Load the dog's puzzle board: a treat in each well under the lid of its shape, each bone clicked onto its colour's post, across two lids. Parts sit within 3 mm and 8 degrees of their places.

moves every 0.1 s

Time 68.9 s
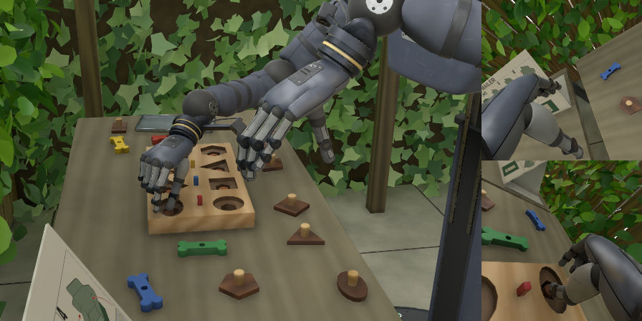C524 R466636508483592465459461417019t515523624i515570626m507544574r490540566l478539560e526604611 L517580434500600500595500532096t515512623i521394624m504394625r487393622l472396602e617548422

R501504500
R503503501t500499500
R504503502
R504502501t501497501
R502499500504500498500t501496501
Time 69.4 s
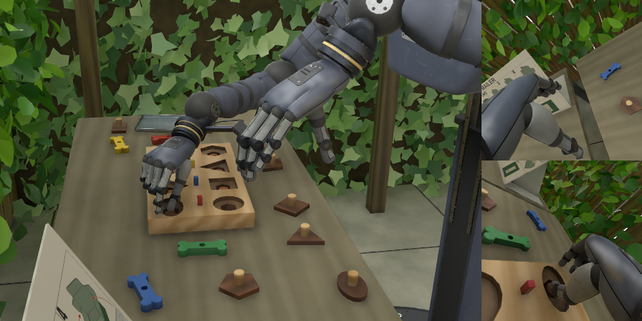C524 R467636508482592465459461418016t514526624i515570626m507544574r490540566l478539560e527605612 L517580434500600500595500532096t515512623i521394624m504394625r487393622l472396602e617548422

R501497500509500496500t501496501
R502494505513500494500
R503491510514500493500t500499500
R502493508509500495500t500501500
R501497503
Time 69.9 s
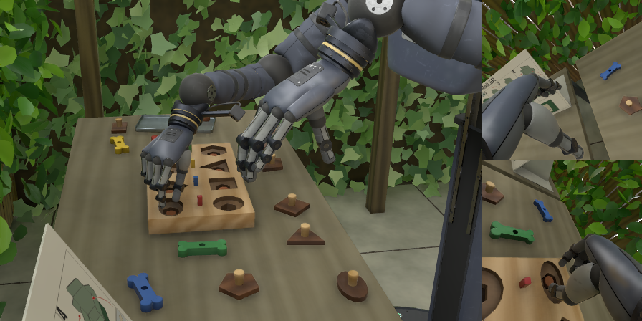C524 R468633511492598483456481412020t515522625i515570626m507544574r490540566l478539560e522600609 L517580434500600500595500532096t515512623i521394624m504394625r487393622l472396602e617548422

hold
hold
R500493504501502500500
R501487511501504500500t500501500i500499500
R502486524500507499500
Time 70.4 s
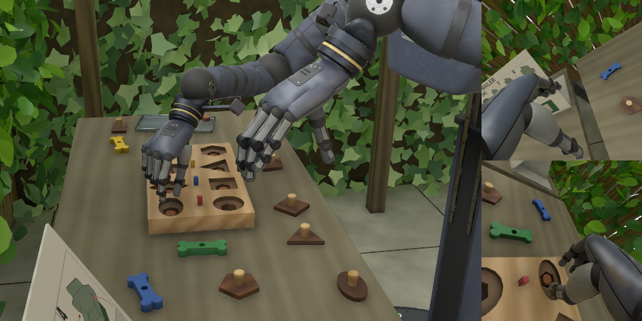C524 R468631513492598485454482413019t515523625i515570626m507544574r490540566l478539560e521600611 L517580434500600500595500532096t515512623i521394624m504394625r487393622l472396602e617548422

R502490537500510498500
R503493546501512498500
R503496551501513498500e510500542
R503498552501513498500
R503499553501512498500
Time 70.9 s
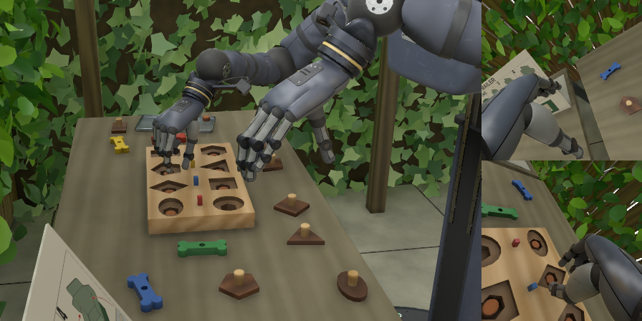C524 R470627538492599487435485425018t516524625i515570626m507544574r490540566l478539560e527601631 L517580434500600500595500532096t515512623i521394624m504394625r487393622l472396602e617548422

R503499553502512498500
R503500553502512498500
R503500552501513498500
R503500552501513498500
R503500553501512498500
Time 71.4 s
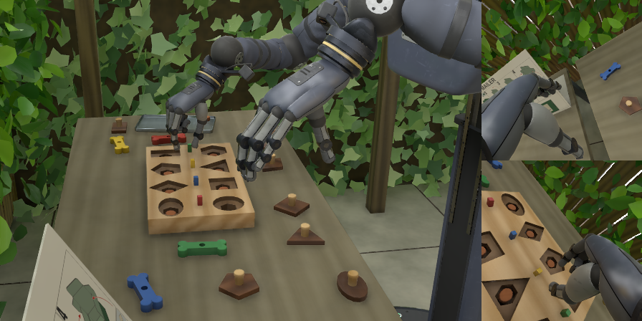C524 R472627567492599491419488443018t516524625i515570626m507544574r490540566l478539560e537596653 L517580434500600500595500532096t515512623i521394624m504394625r487393622l472396602e617548422

R503500553501512498500
R503500553502513498500
R503501553502513498500
R503501553501513498500
R503500553501513498500
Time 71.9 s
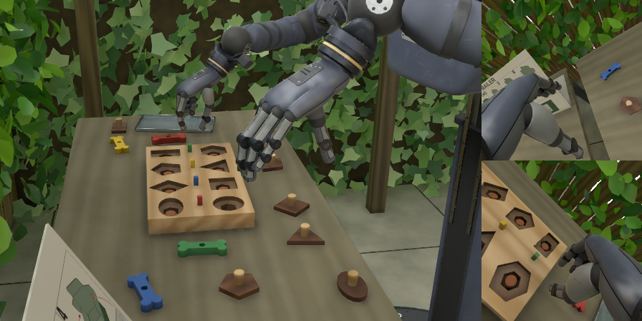C524 R474627596494600494407492464018t516524625i515570626m507544574r490540566l478539560e549582672 L517580434500600500595500532096t515512623i521394624m504394625r487393622l472396602e617548422

R503500552501512498500
R503500552501512498500e523473521
R504501552502513498500e529488515
R504501553502513498500e532499510
R503502554502513498500e532504506
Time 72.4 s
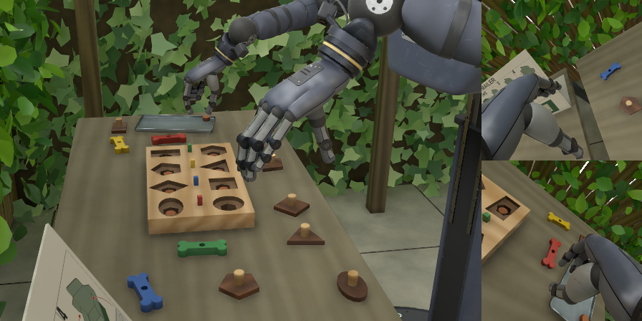C524 R476627624496600496401495486018t516524625i515570626m507544574r490540566l478539560e563572683 L517580434500600500595500532096t515512623i521394624m504394625r487393622l472396602e617548422

R503503553502513498500e530507503
R503505549501513498500e525507501
R503506544501513498500e519506500
R502508535502513498500e512505499
R502509527502512499500e507506498
